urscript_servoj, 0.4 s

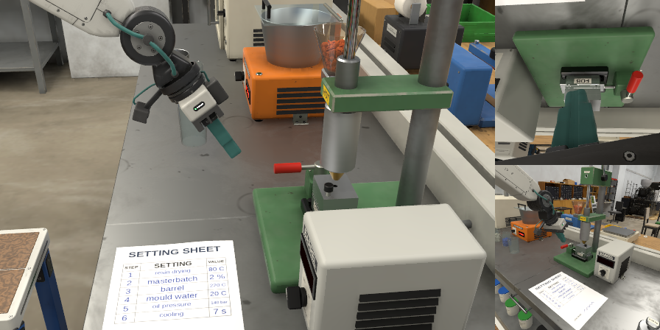R joints 90 6 117 -9 24 -2, 222 -620 165, -7 -54 -84, 98 13 -16, 0. Camera -528 -565 569, 86 -9 -50, -10 -99 0
servoj([1.5670, 0.1052, 2.0453, -0.1643, 0.4227, -0.0391])
rq_move(255)

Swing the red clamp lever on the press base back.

servoj([1.5027, 0.2759, 1.9483, -0.1679, 0.3016, 0.2139])
rq_move(253)
